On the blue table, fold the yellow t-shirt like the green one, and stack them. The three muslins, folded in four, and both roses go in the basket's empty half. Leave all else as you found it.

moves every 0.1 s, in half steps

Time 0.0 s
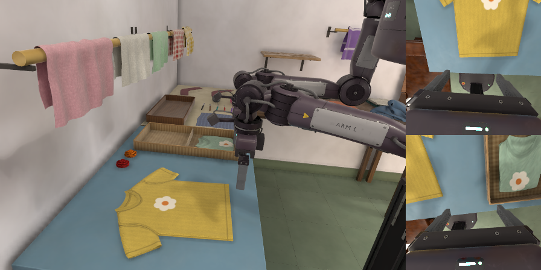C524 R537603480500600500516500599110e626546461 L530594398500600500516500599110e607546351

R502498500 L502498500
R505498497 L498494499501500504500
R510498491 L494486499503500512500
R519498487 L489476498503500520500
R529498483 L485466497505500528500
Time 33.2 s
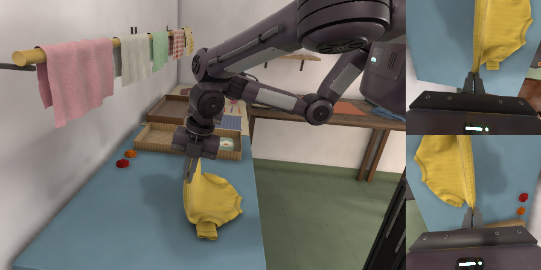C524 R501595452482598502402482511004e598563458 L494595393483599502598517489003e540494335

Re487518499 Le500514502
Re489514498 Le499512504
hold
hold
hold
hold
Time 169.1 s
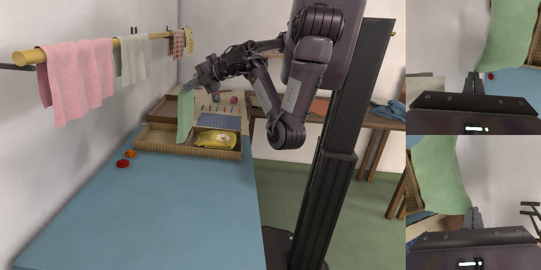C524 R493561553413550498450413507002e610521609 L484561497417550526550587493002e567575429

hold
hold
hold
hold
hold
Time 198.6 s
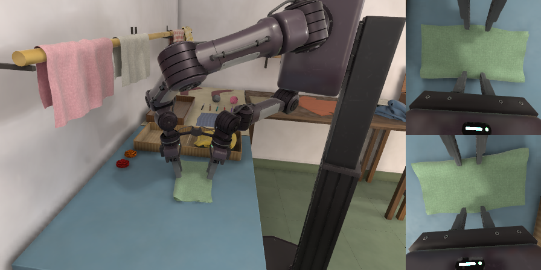C524 R512632455478597500499500600032e591574517 L485632455523597500501500400031e490524397

R499510502 L504510501
R500506502500498500500 L502506501
hold
R502500501
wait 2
R502502501 L502502501
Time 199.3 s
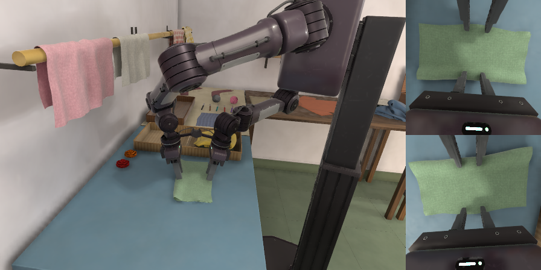C524 R512633455478598499498500600032e591574517 L485633455523597500502500400031e490525398

R500504502 L502504501
R500506502 L502506500
R500506500 L500508500
R502508500 L502508501
R502508501 L502508501
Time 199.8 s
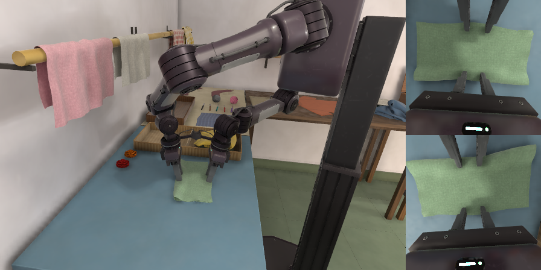C524 R512635455478598499498500600032e591574517 L485635455523597500501500400031e490526399

R502508501 L502508501
R502506501 L502506501
R502504501
R502504501500500500497 L502504500
R502504501500500500509
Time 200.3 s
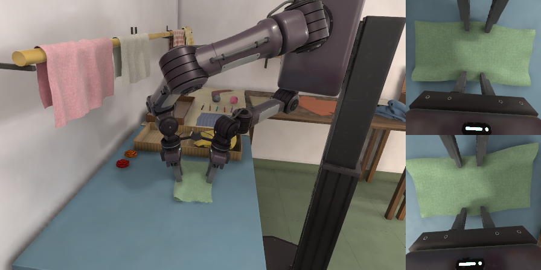C524 R512636455478597499498500600032e591574517 L485636455522597500502500400031e490526399

hold
hold
hold
hold
L502504500500498500500
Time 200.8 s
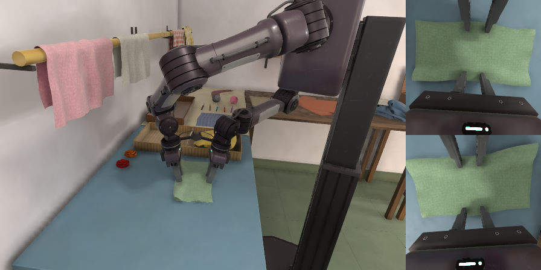C524 R512636455478597499498500600031e591574517 L485636455522597500502500400031e490526399

hold
L502504500500500500500
hold
hold
R500504502500500500492 L502504500500500500493
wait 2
L502504500500500500504
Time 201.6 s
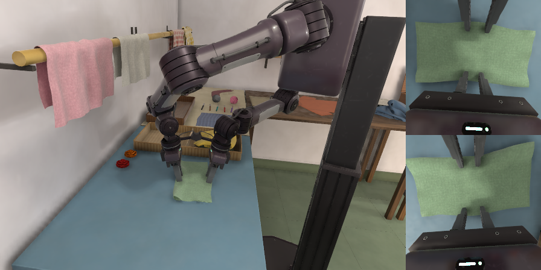C524 R512636455477597499498500600024e591574517 L485636455522598501502500400024e490526398

R502504501500500500504
L500504502
hold
hold
R501504504500500500493 L500504502500500500492
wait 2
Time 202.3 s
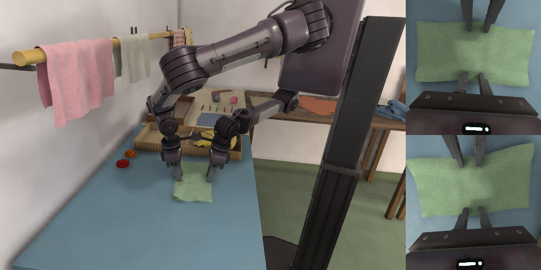C524 R512636455477597499498500600019e591574517 L485636455522598501502500400020e490526399

hold
R502504501500500500494 L502504500500500500494
hold
hold
R502504501500500500494 L502504501500500500494
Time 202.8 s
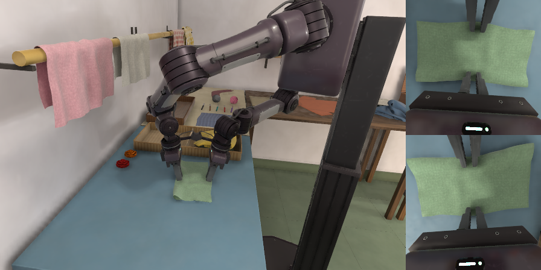C524 R512636455477597499498500600011e591574517 L485636455522598501502500400012e490526398

R502504501500500500494 L502504501500500500494
hold
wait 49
R501500504500500498500 L500498502
R501496504499500496507 L500494502499500502506
R502490501501500496500 L500490502499498504500
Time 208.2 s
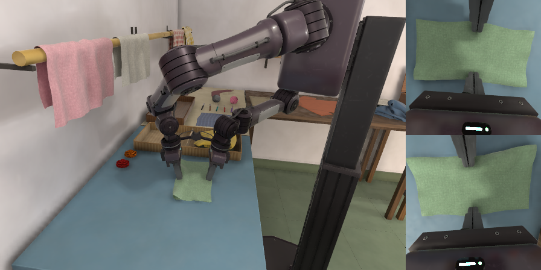C524 R512636456479598499498500600001e591574517 L485636455521598500502500400001e490526398

R502486501501500496517 L502486501499500506517
R502486500501500494500 L502486500500500510500
R502490500501500494529 L502488501500500510511
R502492501501500494500 L502490501500500510500
R502492501499500494515 L500492502500500510511
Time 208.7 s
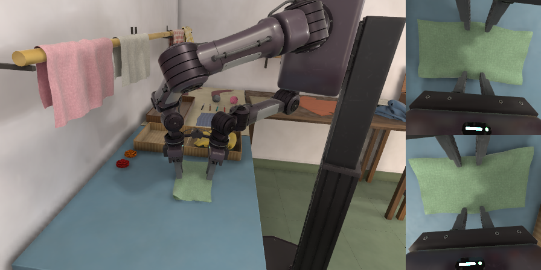C524 R512633455484599500498500600029e591573514 L485632455513599500502500400029e491524395

R502494501499500494500 L500498502499500513500
R502498501499500496507 L502502501499500513507
R500500502 L504504501499500513500
L502504500500500510500
hold
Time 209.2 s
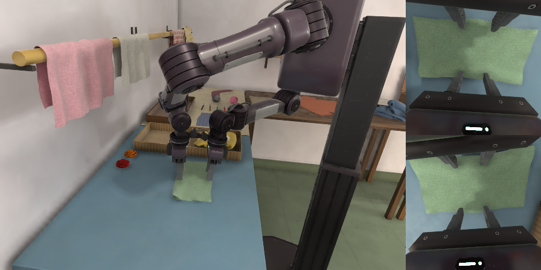C524 R512632455487599499498500600047e591573512 L485633455502600500502500400047e491524393

L500500502500500502500
hold
hold
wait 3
L502502500
hold
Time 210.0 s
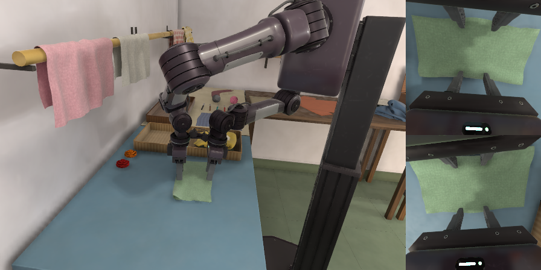C524 R512632455487599499498500600047e591573512 L485633455501600500502500400047e491524393

L500500502498500500500
hold
hold
hold
L502500500
hold
